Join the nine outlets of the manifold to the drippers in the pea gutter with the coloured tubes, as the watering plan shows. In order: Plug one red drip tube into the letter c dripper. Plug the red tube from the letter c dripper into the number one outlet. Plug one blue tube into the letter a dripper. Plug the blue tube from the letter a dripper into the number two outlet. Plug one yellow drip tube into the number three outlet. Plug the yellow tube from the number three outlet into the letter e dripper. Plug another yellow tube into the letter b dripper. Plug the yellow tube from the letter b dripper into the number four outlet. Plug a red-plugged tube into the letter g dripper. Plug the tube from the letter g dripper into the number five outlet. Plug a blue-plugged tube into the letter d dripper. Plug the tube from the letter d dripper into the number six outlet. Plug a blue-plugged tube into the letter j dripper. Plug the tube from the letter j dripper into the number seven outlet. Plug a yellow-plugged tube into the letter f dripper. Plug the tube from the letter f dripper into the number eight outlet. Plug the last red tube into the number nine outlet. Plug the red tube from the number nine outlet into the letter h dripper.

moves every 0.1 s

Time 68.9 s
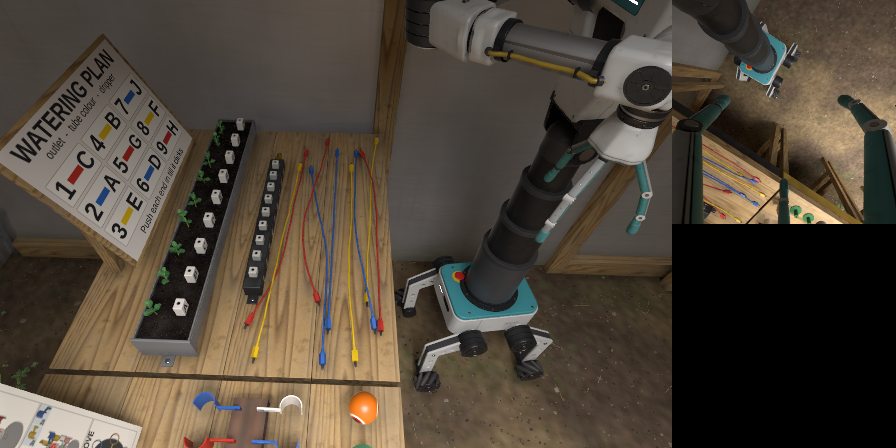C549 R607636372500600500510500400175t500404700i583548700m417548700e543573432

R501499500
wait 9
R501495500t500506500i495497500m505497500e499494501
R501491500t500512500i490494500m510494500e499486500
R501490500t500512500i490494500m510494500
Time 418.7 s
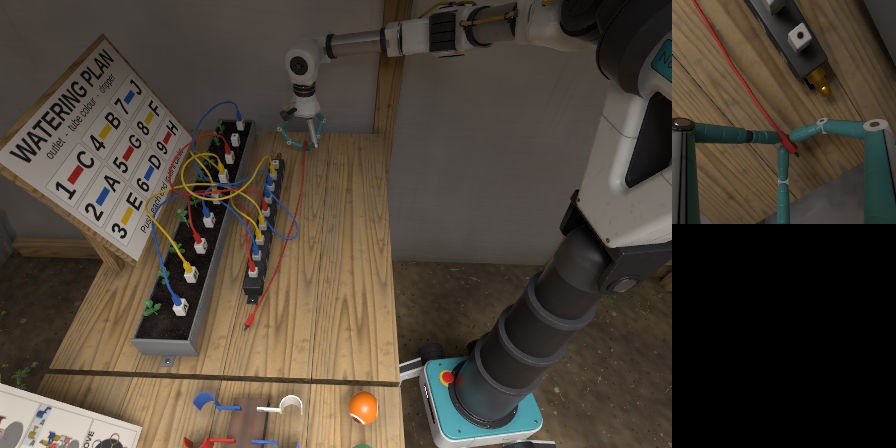C549 R478696488498600497464502593013t500488666i513507667m489505667e566599475

R504485465481510510500t500506497m509496496e529507505
R504481457477513512500
R504479453474514514500t500505498
R504477450472515515500t500505498m507498497
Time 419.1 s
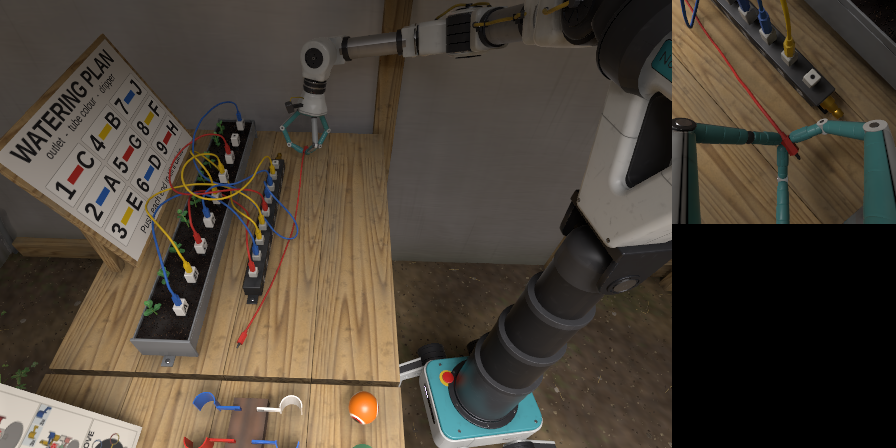C549 R478690473482595473475522594009t500490665i512508667m492503665e576601477

R504477450471516516500i489493494
R502478456471518516500e546531488
R499480465471521516500e544539479
R492483484471525516500
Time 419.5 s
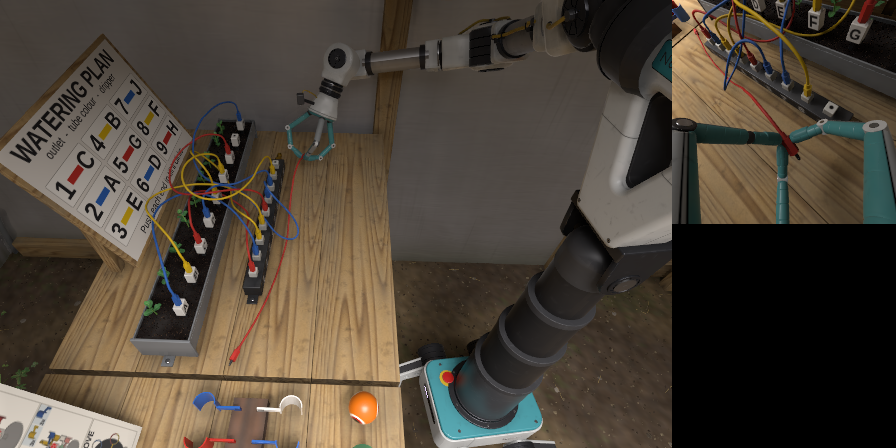C549 R476683458459578453487547588009t500491665i512508667m492503665e591608475

R486487500471529516500
R482490514471533516500
R480492520472534516500
R479492523472535515500
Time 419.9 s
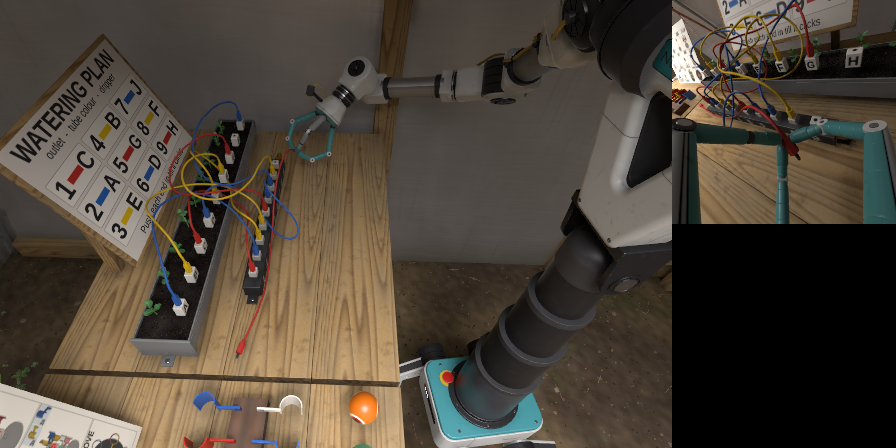C549 R468678461431553451505571570009t500491665i512508668m492502665e600622464

R479493523473535515500
R478495519475532514500
R477499515478529513500
R475504508483523511500
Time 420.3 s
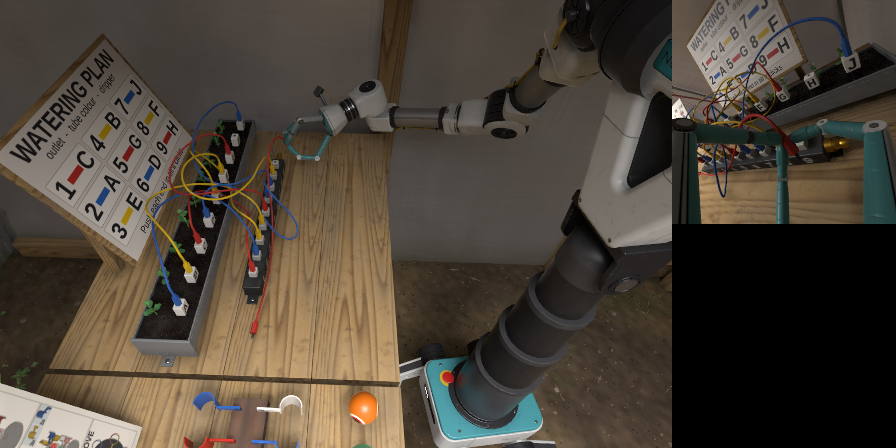C549 R460675469411530467513588546008t500491665i512508668m492502665e601635449

R474508503488518509500
R475511498493513506500
R479510496496509504500
R486507496498506503500
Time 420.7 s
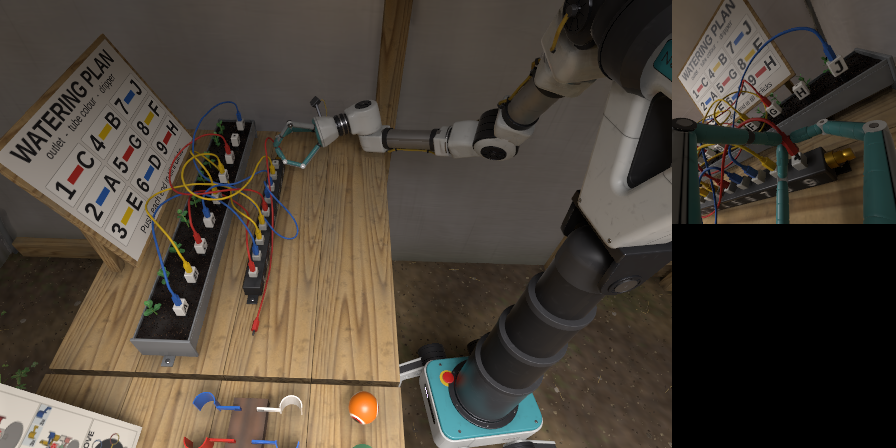C549 R452678470405521477512593536008t500491665i512508668m492502665e594642438

hold
hold
hold
hold
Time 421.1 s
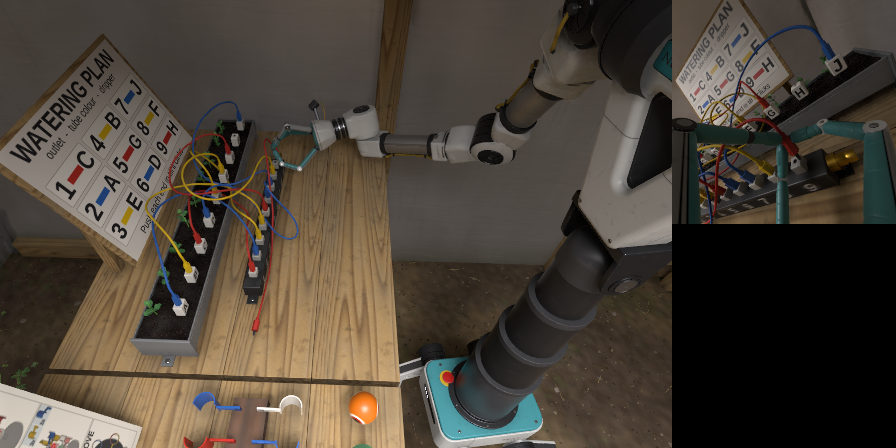C549 R450679470404520479512593535008t500491665i512508668m492502665e592643435

hold
hold
hold
hold
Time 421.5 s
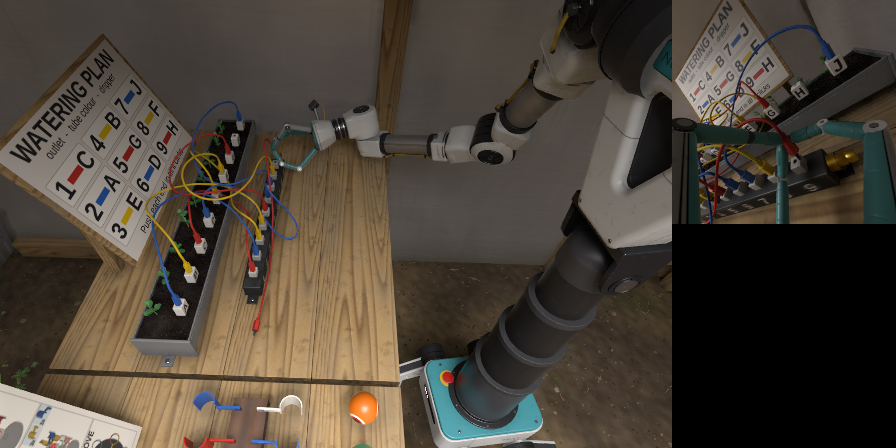C549 R450679470404520479512593535008t500491665i512508668m492502665e592643435

hold
hold
hold
hold
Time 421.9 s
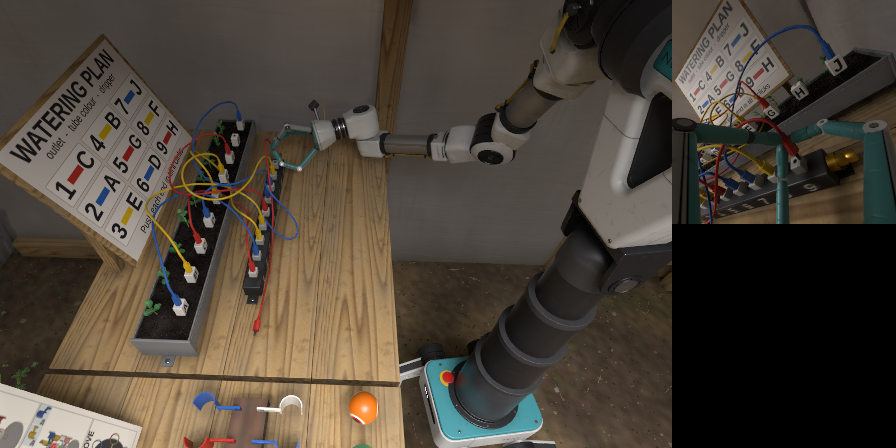C549 R450679470404520479512593535008t500491665i512508668m492502665e592643435

hold
hold
hold
hold
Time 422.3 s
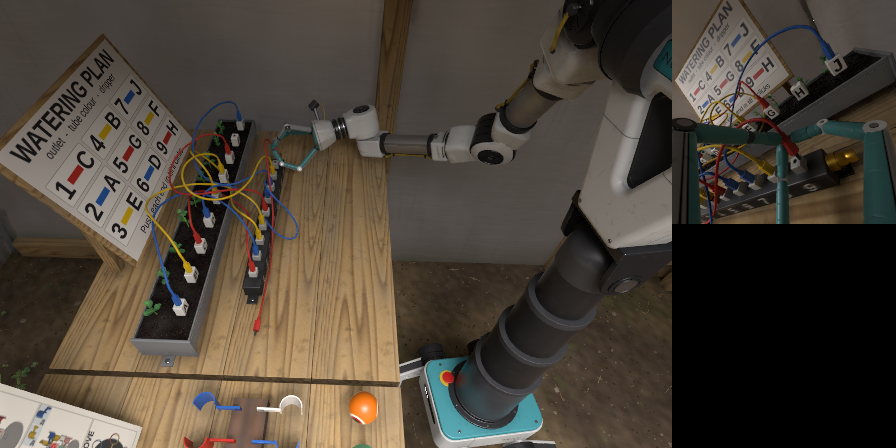C549 R450679470404520479512593535008t500491665i512508668m492502665e592643435

hold
hold
hold
hold
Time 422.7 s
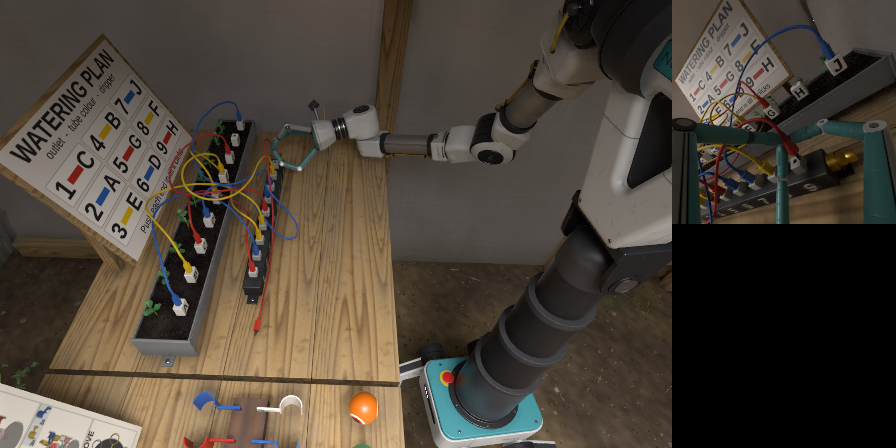C549 R450679470404520479512593535008t500491665i512508668m492502665e592643435

hold
hold
hold
hold
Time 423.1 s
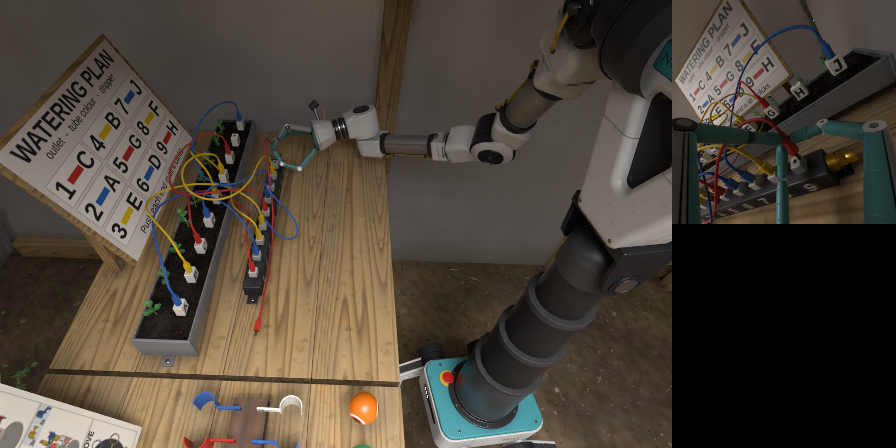C549 R450679470404520479512593535008t500491665i512508668m492502665e592643435

hold
hold
hold
hold
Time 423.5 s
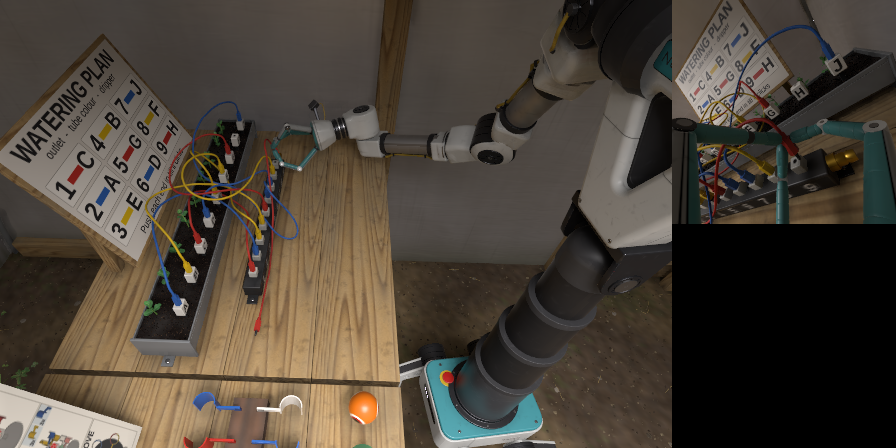C549 R450679470404520479512593535008t500491665i512508668m492502665e592643435

hold
hold
hold
R499500493499500505500
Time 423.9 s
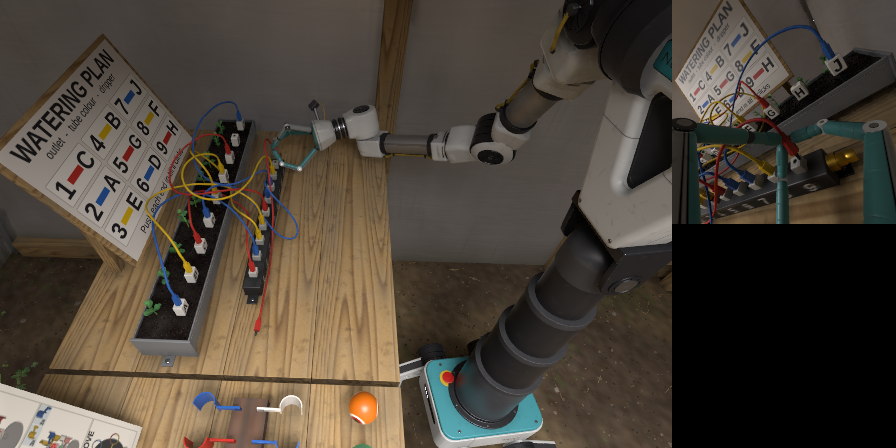C549 R450679470404520479512593535008t500491665i512508668m492502665e592643435

R498501488497500509500t500503499i491493495m506499498
R497503487497500509500i492494496m505499499
R496502490t500502500m504500499
R497503495i492494496
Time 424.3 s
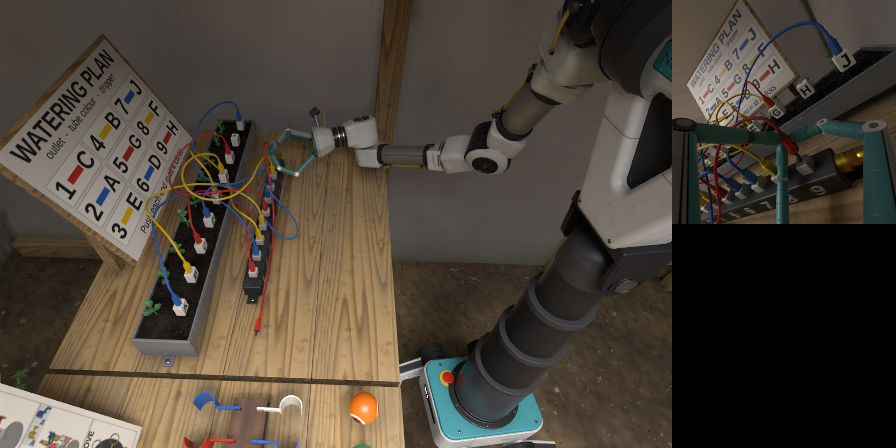C549 R449679467403511479504594533009t500490665i512508668m492503666e589645430

R498504496500500501500
R499504497i493494496
R499503498
R500502498
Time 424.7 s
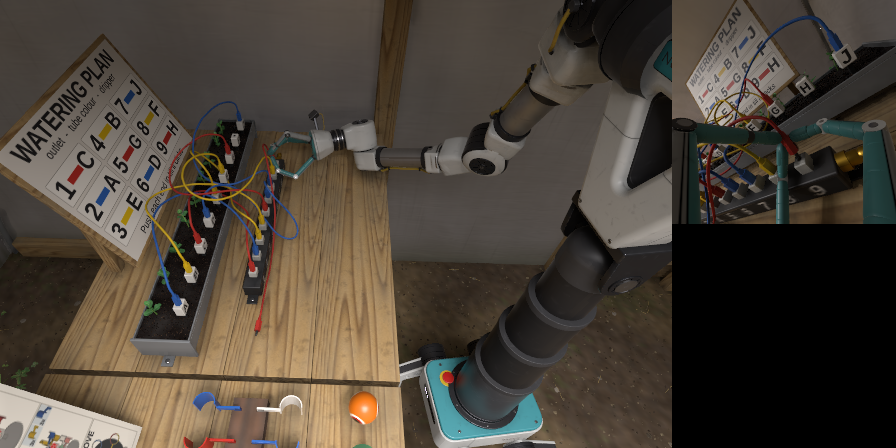C549 R448681466403511479503594533009t500490666i512508669m492502666e587645429

R501502499m503500499
R502501499504500496500
R504501499507500492500
R505501498510499488500i493496496
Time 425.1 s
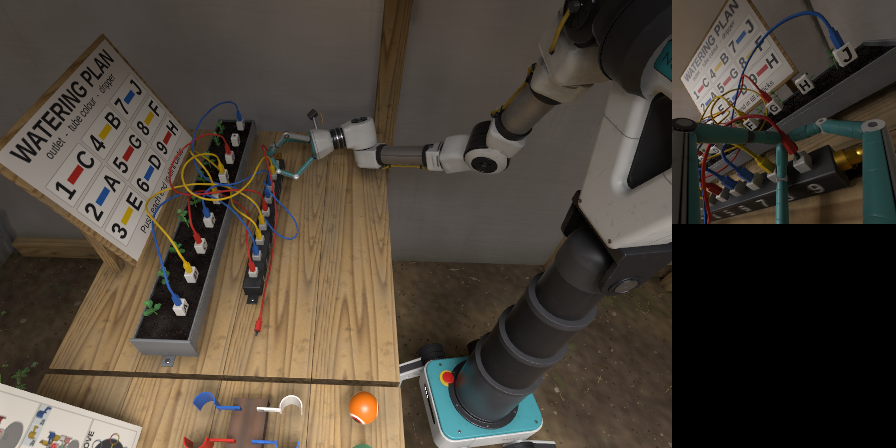C549 R448682466404516479508593537009t500489666i512507669m492502666e588645430

R507500499510499487500
R507500499511498486500
R507501499510498487500
R506501500508498490500
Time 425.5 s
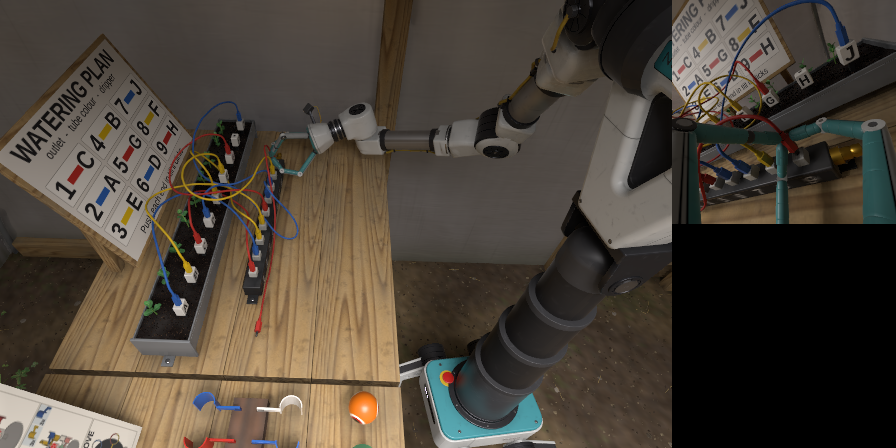C549 R450683466408532480520586547009t500490665i513507669m491502667e595641439

hold
hold
hold
hold
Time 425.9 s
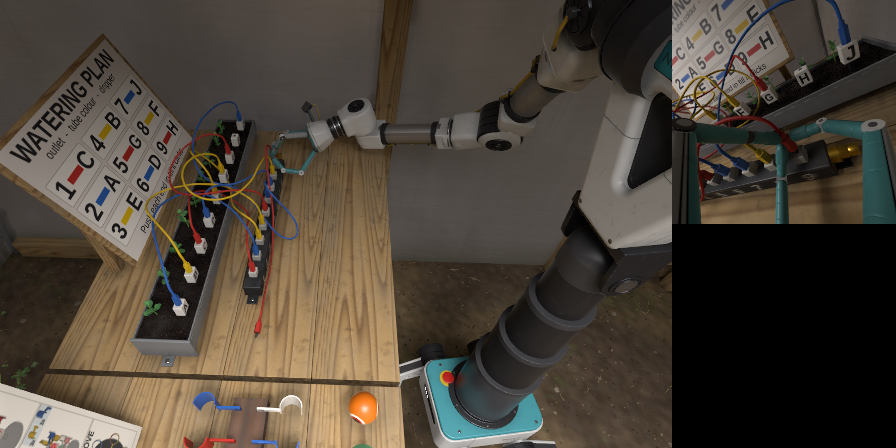C549 R450683466409536480522584549009t500490665i513507669m491502667e596639443

R504501500t500503499i491495495m505500497
R505503500t500507497i487493492m509498494
R505505500t500509495i484491489m512497492
R504507500t500509496
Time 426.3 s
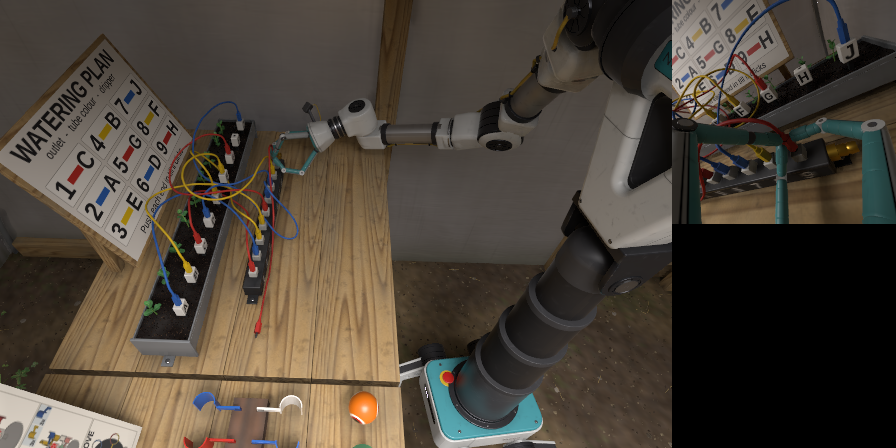C549 R451684466409536480522584549006t500492664i512507669m493501666e597639443

R503508500t500507497i484491490
R502510500
R503511500
R504511501
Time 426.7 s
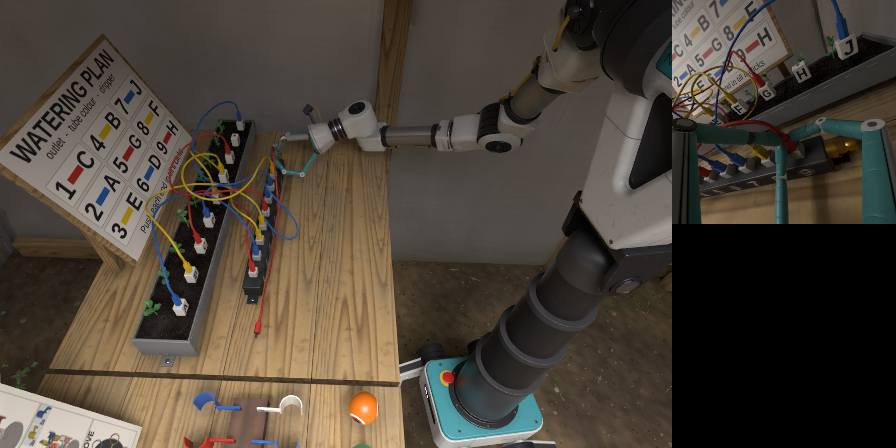C549 R451685466409536480522584550006t500492664i513506668m493500666e596640442

R503508500
R502507499
R501507499
R500507499
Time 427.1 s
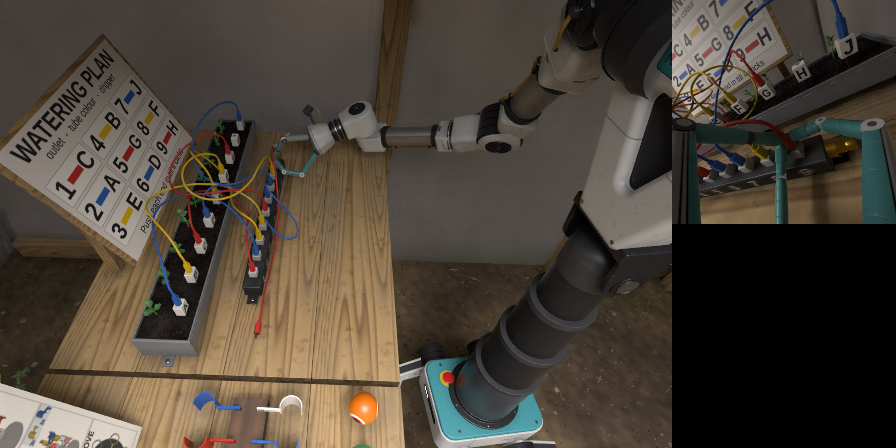C549 R451686466409536480522584550007t500491664i513506668m494499666e596640441

R501507500m509500494
R501507501
R502507501
R502507500
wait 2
R502502499
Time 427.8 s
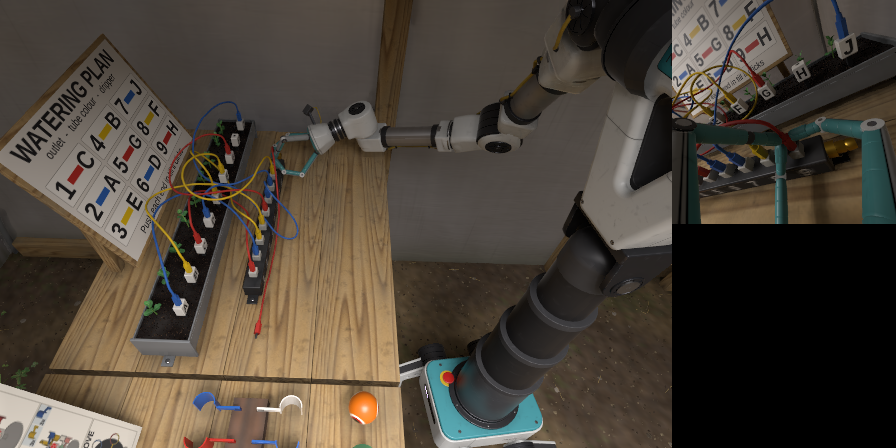C549 R451686466409536480522584550007t500491664i513505668m494499666e595640442

R501498499t500506499i487494493m507500496
R501496499t500502500i495498498m503500499
R501495499t500499500i500499500m499500500
R501494499t500498500i501500500
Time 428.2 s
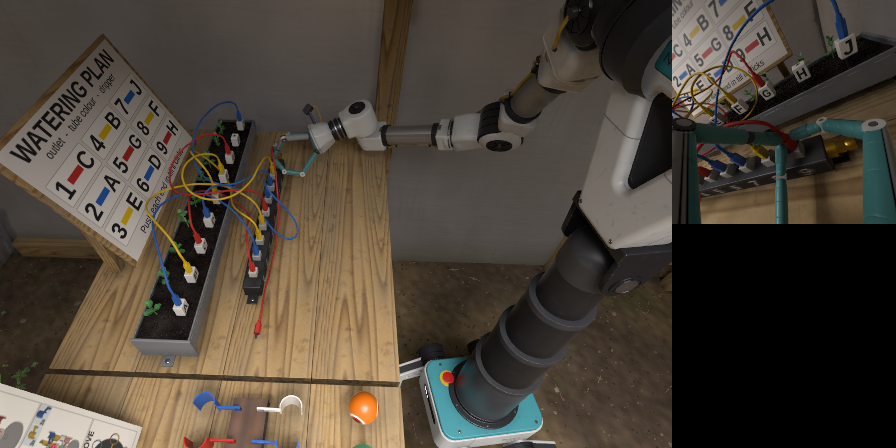C549 R451685466409536480523584549009t500490664i514507670m492500667e596639442

R500493499t500497500i501500499m498501499
Rt500497500i502500499m498501499
Rt500494501i504502499m494505500
Rt500492502i504503499m491508501
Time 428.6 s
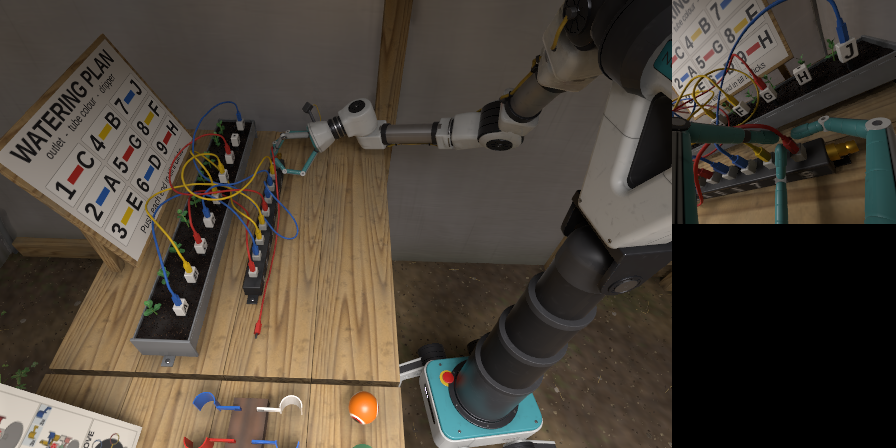C549 R451684466409536480523584549018t500485665i517508669m488503666e597639443

Rt500494502i502503499m493508501
Rt500498502i500501499
Rt500500501
R502498499t500500501
R504497500
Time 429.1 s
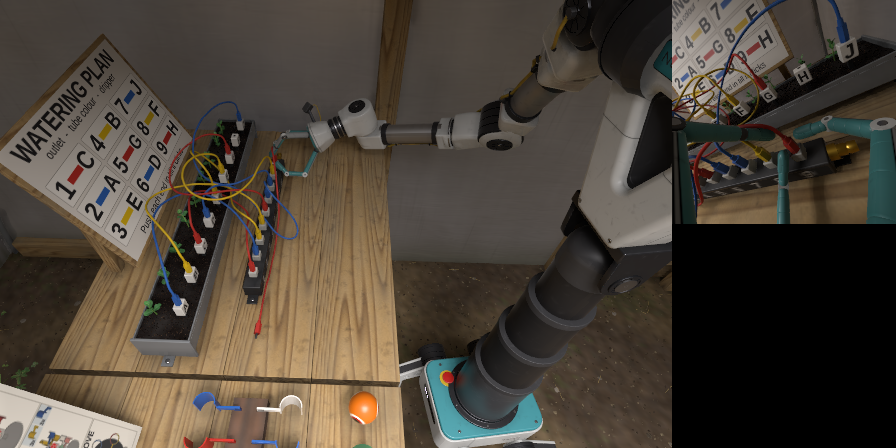C549 R451684466409536480522584549027t500481667i518510667m483509667e597639443

R507496501
R512494502
R518492503e514500500
R527488505
